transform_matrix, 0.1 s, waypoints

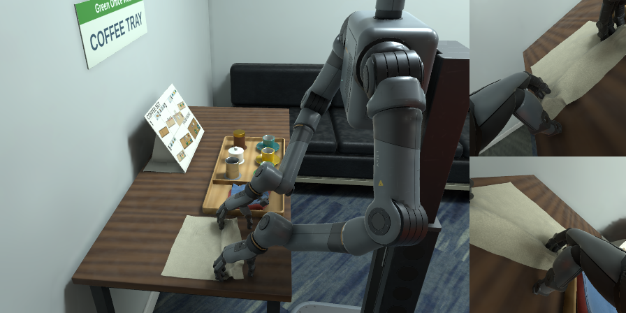R 438 -2 17, 0 2 -100, 100 4 0, 80, tips 16 -1 123, 28 95 125, 6 96 125, -17 95 121. L 402 210 17, 1 -2 -100, -100 -4 -1, 66, tips 17 -5 124, 27 -88 125, 6 -88 125, -16 -88 121. Base. Camera 260 1018 868, 15 -86 -49, -99 -16 -2
right matrix: -0.038 0.999 0.002 0.438 0.999 0.038 0.015 -0.002 0.015 0.003 -1.000 0.017; gripper: 0.080; thumb: 0.016 -0.001 0.123; index: 0.028 0.095 0.125; middle: 0.006 0.096 0.125; ring: -0.017 0.095 0.121
left matrix: 0.040 -0.999 0.012 0.402 -0.999 -0.040 -0.021 0.210 0.021 -0.012 -1.000 0.017; gripper: 0.066; thumb: 0.017 -0.005 0.124; index: 0.027 -0.088 0.125; middle: 0.006 -0.088 0.125; ring: -0.016 -0.088 0.121
base: 0.000 0.000 0.000

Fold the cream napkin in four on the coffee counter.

right matrix: -0.038 0.999 -0.002 0.433 0.999 0.038 0.016 -0.002 0.016 -0.002 -1.000 0.015; gripper: 0.079; thumb: 0.017 -0.001 0.124; middle: 0.006 0.095 0.125
left matrix: 0.041 -0.999 -0.004 0.396 -0.999 -0.041 -0.022 0.211 0.022 0.005 -1.000 0.016; middle: 0.006 -0.086 0.125; ring: -0.017 -0.088 0.121
base: 0.000 0.000 -0.001
